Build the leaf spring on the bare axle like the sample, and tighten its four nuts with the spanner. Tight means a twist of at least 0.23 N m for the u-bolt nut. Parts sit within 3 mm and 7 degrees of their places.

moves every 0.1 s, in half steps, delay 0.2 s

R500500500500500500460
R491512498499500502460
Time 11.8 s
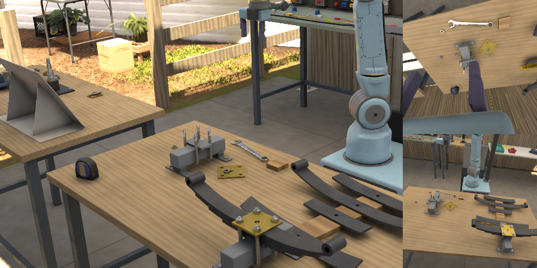C522 R538610722501600500564499423072e618570716

R477532497495498505460
R460556495492496508466
R445576494488496511500
R437586492487496513500
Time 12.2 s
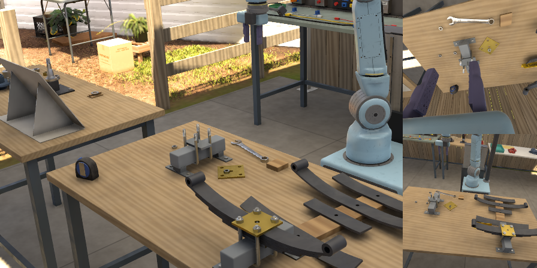C522 R532619721496600495566499425026e616570716

R435588492485496516500
R436588490485496516500
R436588490487496515500
R435588492487496515500
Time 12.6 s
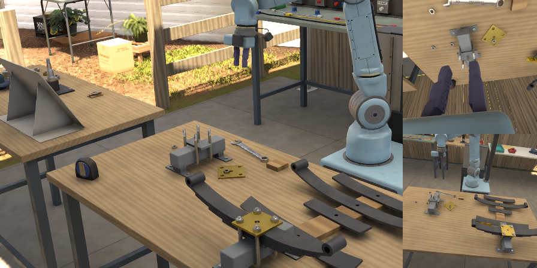C522 R518639719486598484568498427026e606572717

R435588492485496516500
R437590492485494516500
R437588492487494515500
R435588492487496515500
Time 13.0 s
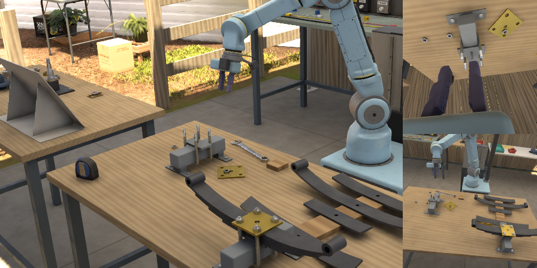C522 R504658718477594474571498430026e591576718

R434590491485496516500
R434590491485496516500
R435588492485496516500
R441584493487496515500
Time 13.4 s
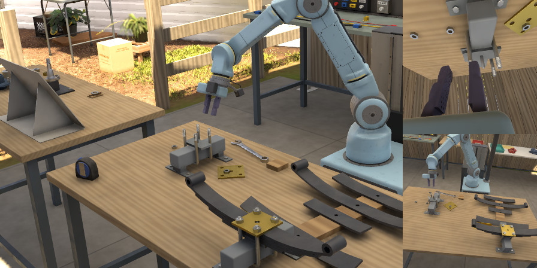C522 R492675716469588465573499432026e574584723

R452580495489496513500
R468566495492498508500
R485548497
R496528499
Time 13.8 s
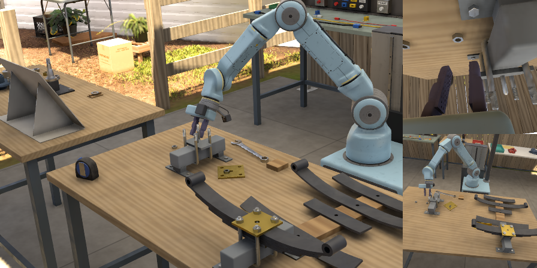C522 R481692715463582457575499434026e561594731

R498510500
hold
hold
R500502498
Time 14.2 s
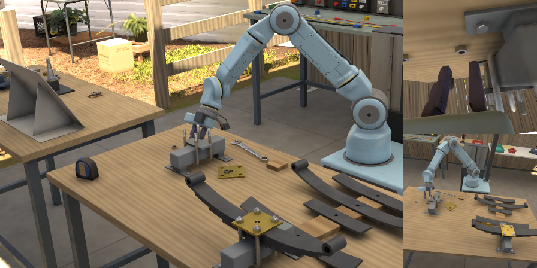C522 R481695715462582457575500434026e559596733

R494512493
R489522486500498500500
R483528481
R484528483
R487524489
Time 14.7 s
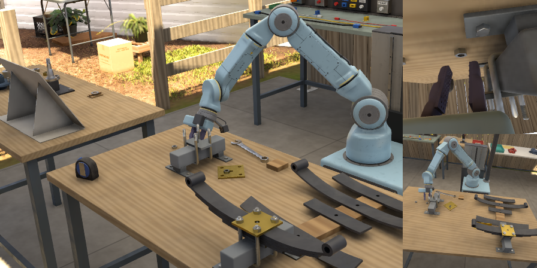C522 R479698713463582457576500434026e555599733

R488516494
R493508497
hold
hold
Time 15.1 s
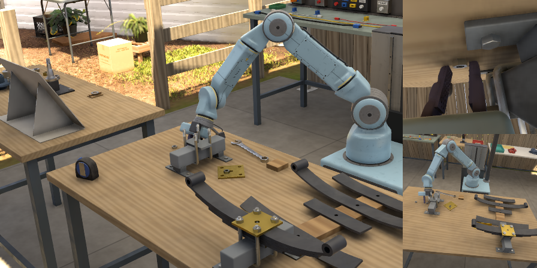C522 R476703711463582457576500434026e552603733

R500500500500500502474
hold
R500500500500500500500
R500500500
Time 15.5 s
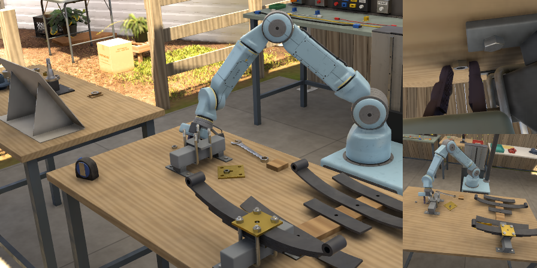C522 R476703711462582457576500434017e552603733

hold
hold
R503492503
R509478510
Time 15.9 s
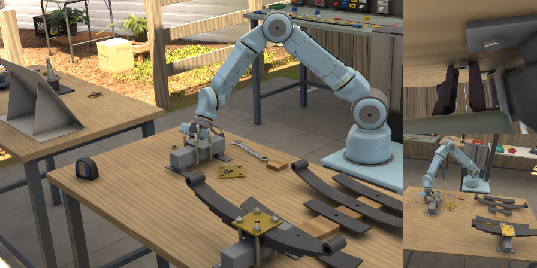C522 R476703710462582457576500435016e552603733

R517464519
R520456524
R520460524
R516470517
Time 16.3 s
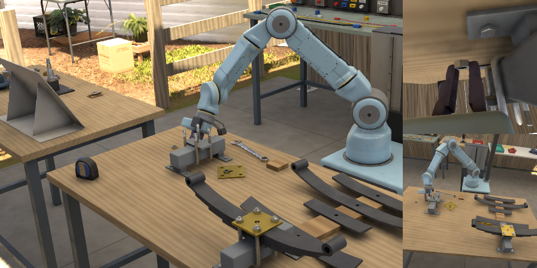C522 R479696714462582457575500434016e557598733

R508484508
R501492504
R500498502
hold
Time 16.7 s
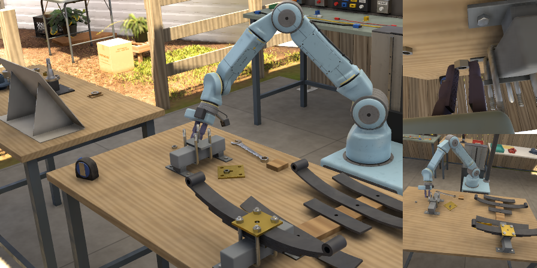C522 R481692717462582457576500434016e561595733

hold
R498506517500484500500
R497510533500464500500
R496516552500448500500
R495520561500440500500
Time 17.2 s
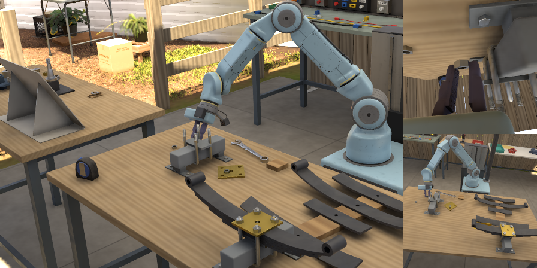C522 R481693720468582452583500445016e559597737

R496528554500448500500
R498532537500464500500
R500530516500482500500
R499528506
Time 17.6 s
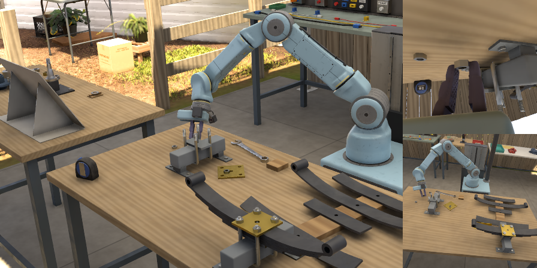C522 R480697730486582444597500476016e552608748

R500520500
R501514498
R500508500
R500504500
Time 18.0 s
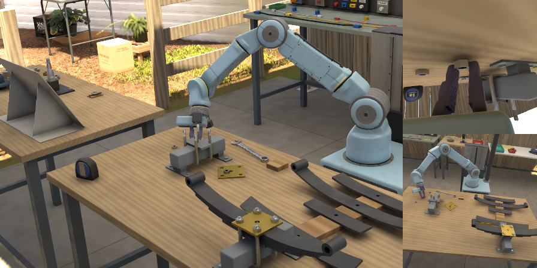C522 R480703731489582443598500481016e550611749

hold
hold
R500500500
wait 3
R500500500500500500510
R500500500500500500509
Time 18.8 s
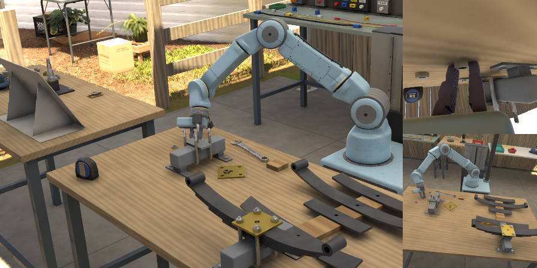C522 R481703731489582443598500481016e550611749

hold
hold
R500492500
R504472499
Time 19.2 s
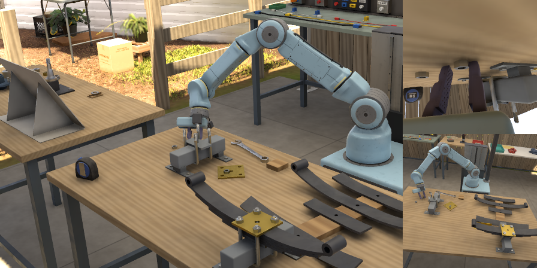C522 R481703731489582443598500481025e550611749

R506448499
R504422499
R500406498
R501398498502498500500
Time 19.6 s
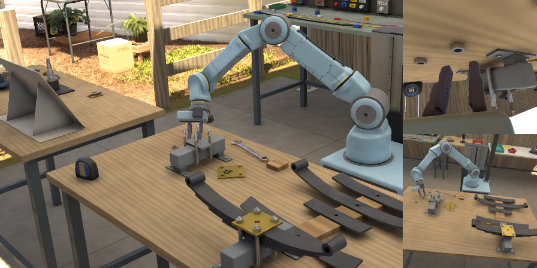C522 R481693731489582443598500481025e554606747

R503404493
R509418484504494499500
R514436470508490500500
R518454455513486501500
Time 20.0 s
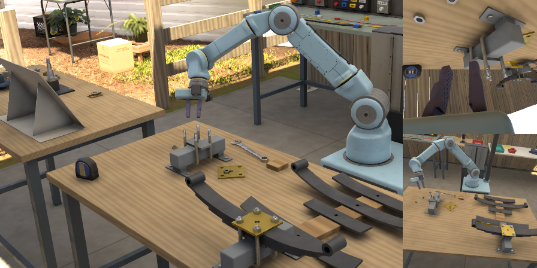C522 R482671729491583445599501484025e561598743

R524470445517482502500
R530486434521478503500
R534496426523476503500
R535502422523476503500
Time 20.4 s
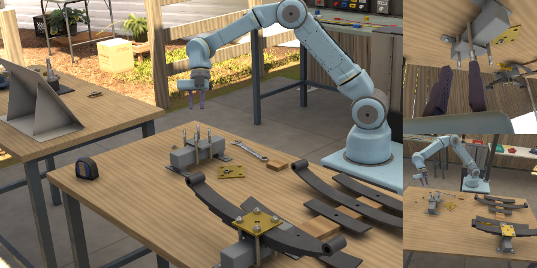C522 R488665716496590457600504499025e566591734

R536504424523474503500
R537502422524474505500
R533500423524474505500
R533500423523474503500
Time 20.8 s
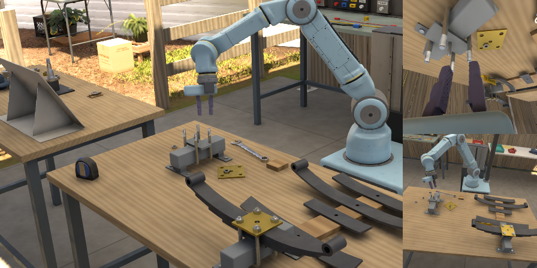C522 R495666701500596471599505516025e571586722

R534504424523476503500
R533508429523478503500
R530516434521478503500
R524530445517482502500
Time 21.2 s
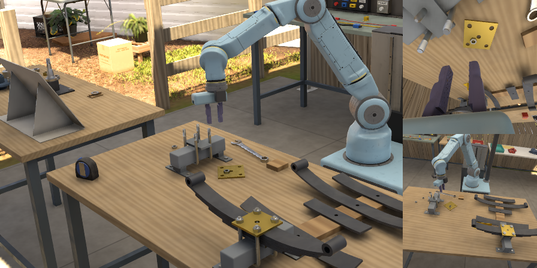C522 R502666685502599488594503535025e574584711

R519546459513486501500
R512566471509490502500
R506578482506494501500
R503580493
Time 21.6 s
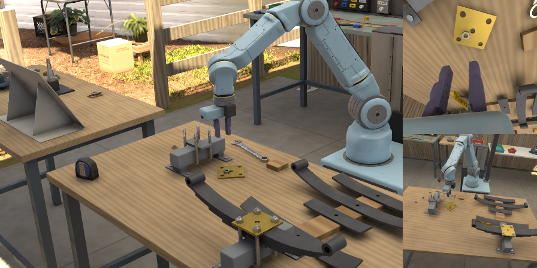C522 R506678674501600500589500546025e571586704

R501572498
R502552500
R500534500
hold
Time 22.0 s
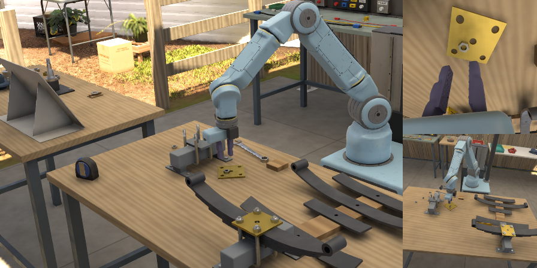C522 R507692674501600500589499546025e565591702

R500502500
hold
hold
R500514502
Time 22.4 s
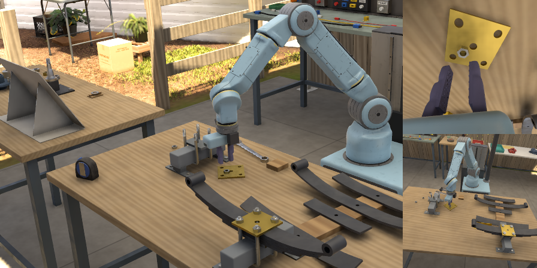C522 R507693674501600500589499546025e564591702

R502528501499500502500
R500536502
R500536502
R498530500
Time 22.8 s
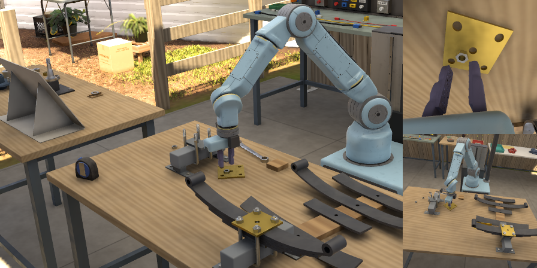C522 R507699674500600500589500546025e562593701

R498518499
R498508499
hold
hold
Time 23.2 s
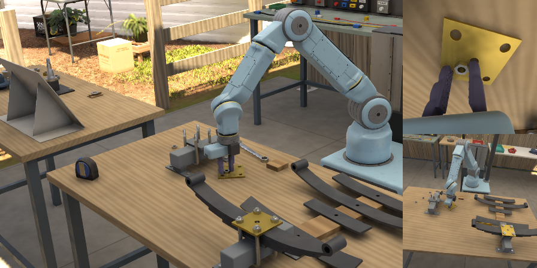C522 R507702674500600500589500546025e560595701

R500500500500500500475
hold
hold
hold
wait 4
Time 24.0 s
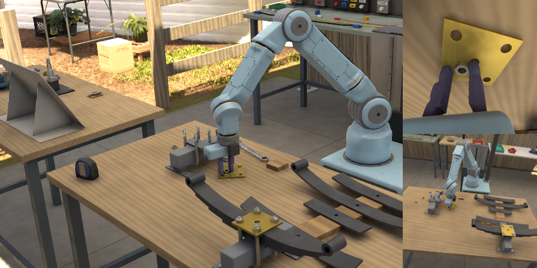C522 R507702674500600500589500546017e560595701

hold
hold
R500498500
R500482500
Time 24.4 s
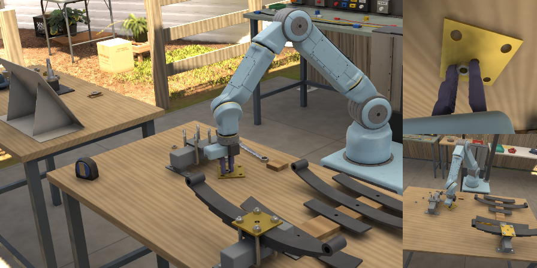C522 R507702674500600500589500546016e560595701

R500466500
R500464500
R500472500
R500484500
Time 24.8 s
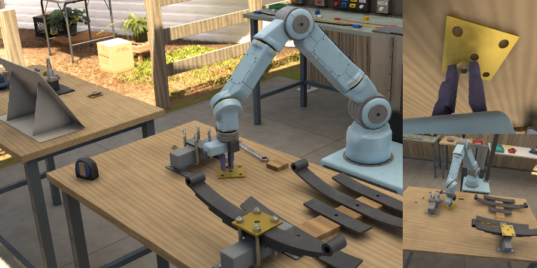C522 R507698674500600500589500546016e562593701

hold
hold
R518502498
R540504497
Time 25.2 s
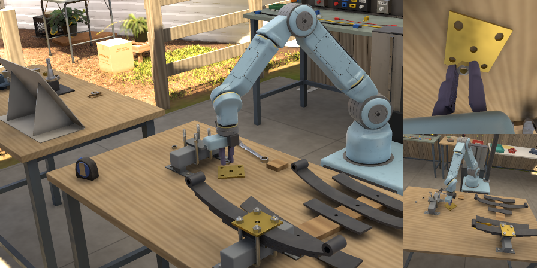C522 R507695674500600500589500546016e563592702

R565506495
R579508494
R581508494
R572510494
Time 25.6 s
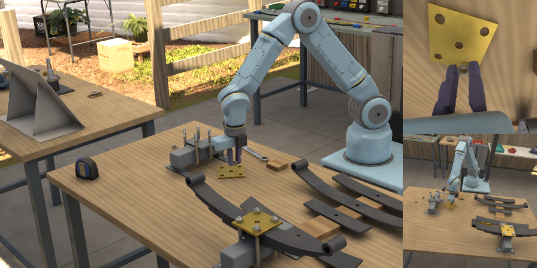C522 R517696673500600500589500546016e570587701

R552518496
R530526497
R512528499
R502524500
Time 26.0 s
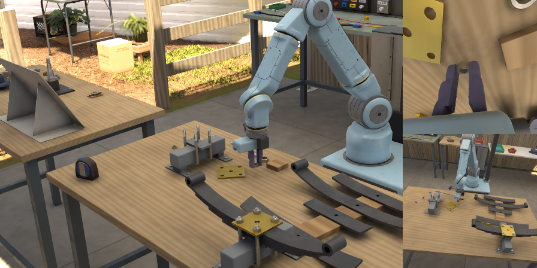C522 R531700672500600500589500546016e574585700

R500518500
R500512500
R500506500
R500504500
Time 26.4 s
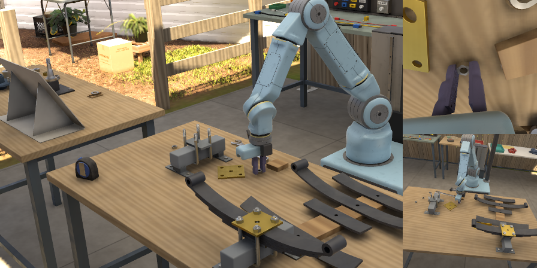C522 R531704672500600500589500546016e572587698

hold
hold
R500500500
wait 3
R500500500500500500510
R500500500500500500509
hold
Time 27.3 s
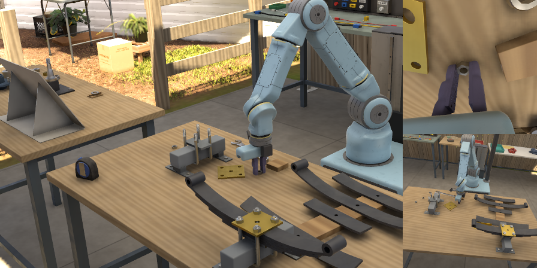C522 R531704672500600500589500546019e572587698

hold
R500492500
R502474501
R501460504502500501521
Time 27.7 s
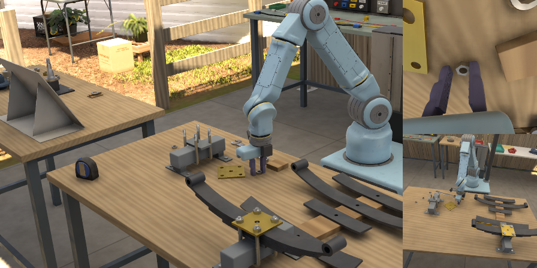C522 R531703672500600500589500546025e572586699

R495462503507504504500
R480474503516512509500
R462486505527524518500
R450494507536530524500
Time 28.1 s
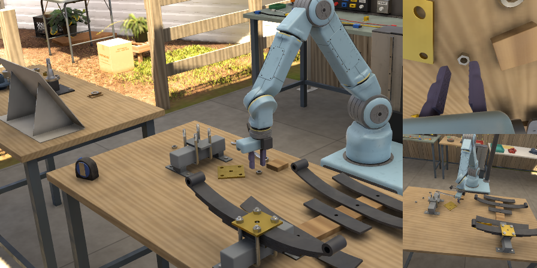C522 R531697673498600504590500544038e577584697

R445496509544534529500
R437496510549540534500
R433494511554544537500
R437494510551542535500
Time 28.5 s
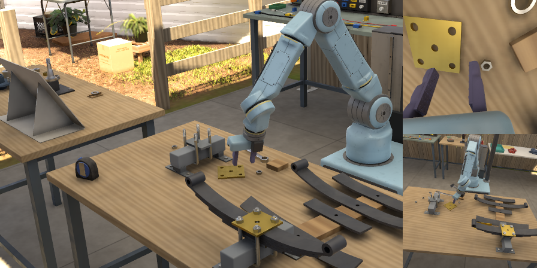C522 R518695675483591539598510519046e577589680

R446496508544534529500
R466506506529522520500
R484518504514510509500
R497514503505504503500
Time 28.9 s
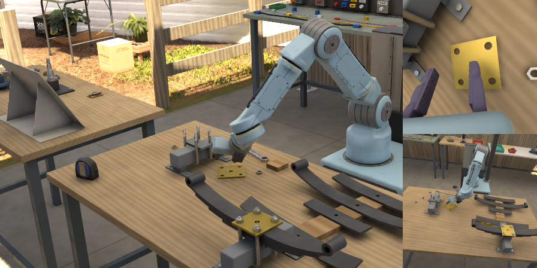C522 R507694677480571568596526501046e573603662

hold
R500500500
hold
R498502500
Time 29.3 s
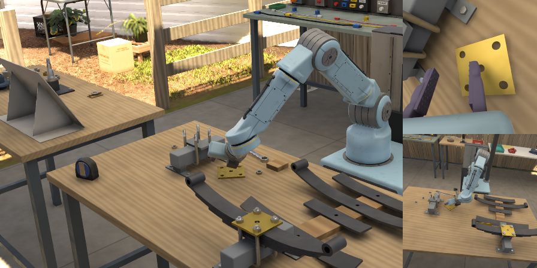C522 R506696677480568571596529499046e572605660

R499510502
R499518502502498501500
R498520500
R500518500500500500500
R502514501
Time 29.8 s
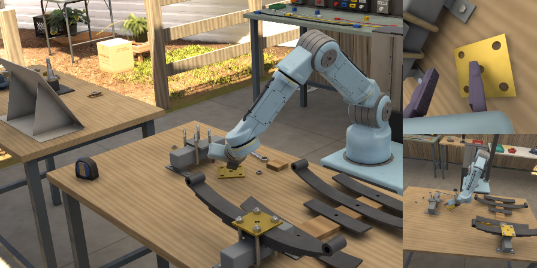C522 R506699678479567571596529500046e571607658

R506508501
R506506499500500498500
R504504499500500492500
R502504501499500480500
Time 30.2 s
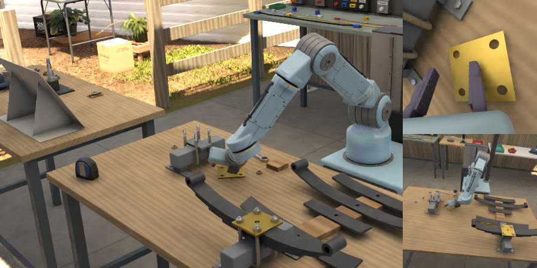C522 R507701678480567571596529500046e571608658

R500504500499500469500
R498506500500500465500
R498508499501500467500
R498506500499500480500
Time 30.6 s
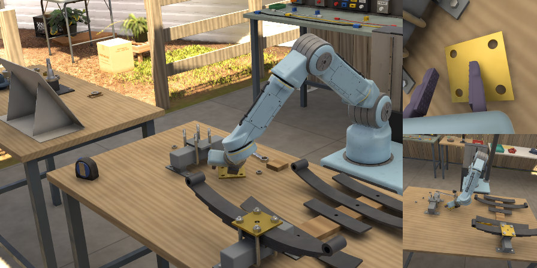C522 R507702678491570571599512500046e566610661

hold
hold
R499502502500500500460
R499502502500500500460
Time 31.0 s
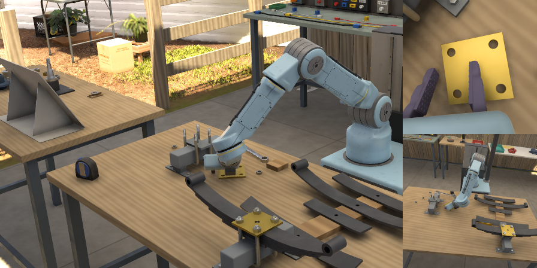C522 R507703677500571571600500500046e563611662

R499502502500500502460
R500502502500500502464
hold
hold
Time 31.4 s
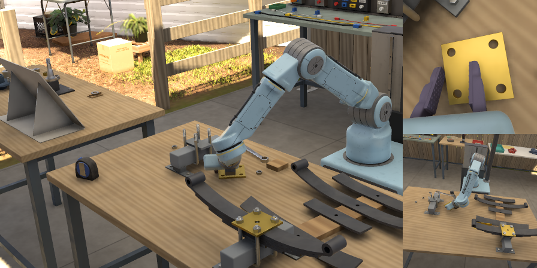C522 R507703678500571571600499500036e563611662

R500498502
R500482502
R498464500
R500458500
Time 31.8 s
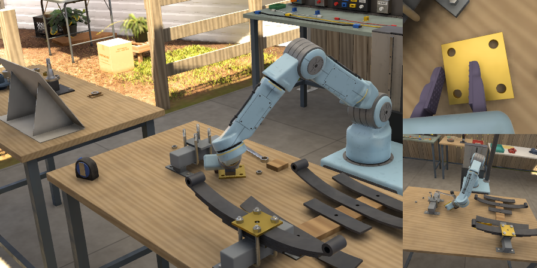C522 R507701678500571571600500500035e564610662

R500462498
R500476498
hold
hold
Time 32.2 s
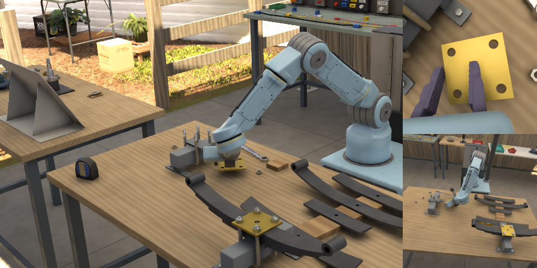C522 R506694678500571571600500500035e566607664

hold
R512498483500494500500
R528500463502486500500
R544500443502476500500
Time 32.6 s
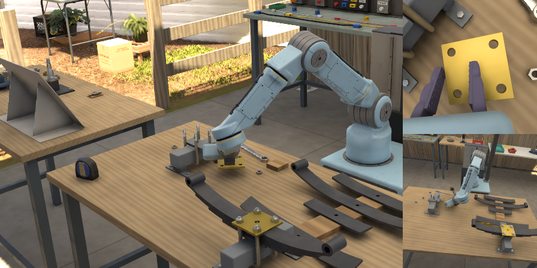C522 R507694677500571571600500500035e567606663

R553502428500470500500
R558500423500468500500
R559500419500468500500
R558502421500468500500
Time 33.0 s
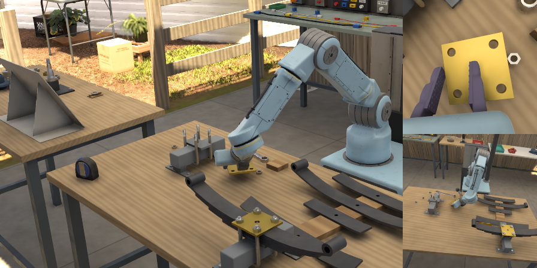C522 R516695664486570570598500519035e577603658

R558502421501468498500
R550502433502474500500
R541506445500478500500
R523518466500486500500
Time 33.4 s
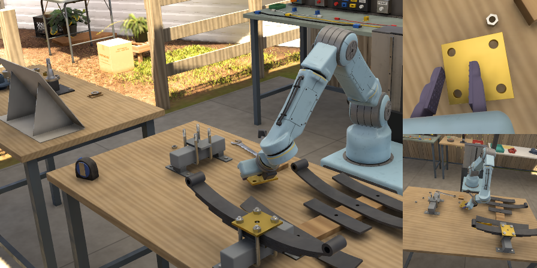C522 R528695647471570565591499542035e587602653

R510528483500494500500
R503528495
R502520500
R500514500
